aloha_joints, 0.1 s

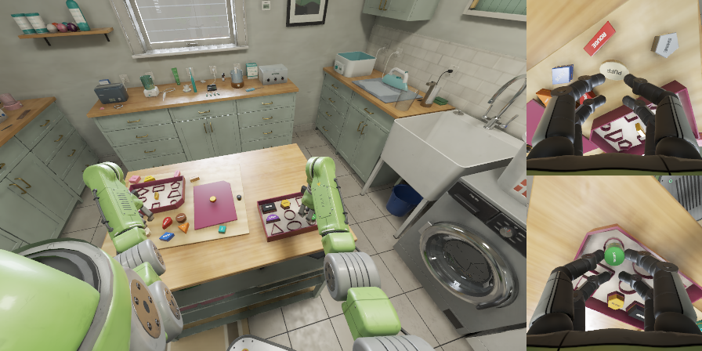R joints -17 26 32 46 130 132 -6, 602 -63 58, 1 -1 -100, -90 43 -1, 25, tips 18 -20 146, 18 21 146, -18 14 145, -18 -14 145. L joints 52 18 36 57 124 143 -23, 392 576 76, 0 0 -100, 8 100 0, 26, tips 19 21 146, 18 -21 146, -18 -20 146, -18 21 146. Torso joints 768. Base. Head 15 45. Camera 113 -11 741, 68 20 -71, 26 -97 -2
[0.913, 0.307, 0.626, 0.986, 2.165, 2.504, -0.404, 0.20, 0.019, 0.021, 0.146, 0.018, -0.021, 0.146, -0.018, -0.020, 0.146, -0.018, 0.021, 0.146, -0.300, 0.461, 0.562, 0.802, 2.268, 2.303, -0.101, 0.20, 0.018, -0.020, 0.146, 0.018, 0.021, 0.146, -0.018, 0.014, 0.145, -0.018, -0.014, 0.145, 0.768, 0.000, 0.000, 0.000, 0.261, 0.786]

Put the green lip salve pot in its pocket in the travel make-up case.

[0.913, 0.307, 0.626, 0.986, 2.165, 2.503, -0.403, 0.20, 0.019, 0.021, 0.146, 0.018, -0.021, 0.146, -0.018, -0.020, 0.146, -0.018, 0.021, 0.146, -0.302, 0.476, 0.553, 0.785, 2.263, 2.299, -0.106, 0.08, 0.018, -0.015, 0.145, 0.018, 0.014, 0.145, -0.018, 0.014, 0.145, -0.018, -0.013, 0.145, 0.768, 0.000, 0.000, 0.000, 0.261, 0.786]
